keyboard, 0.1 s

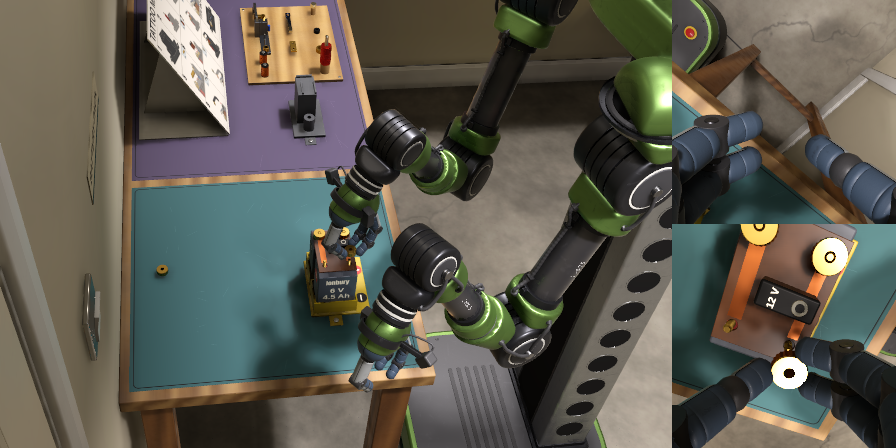R 98 1211 1022, 0 100 0, 82 0 58, 12, tips 0 -14 145, 12 15 146, -12 15 146. L 136 1192 755, 0 100 0, -68 0 -74, 25, tips 0 21 145, 12 -21 147, -12 -20 147. Base. Camera 1365, 5 75 66, 100 -6 0

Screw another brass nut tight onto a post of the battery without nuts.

R> f3 x12
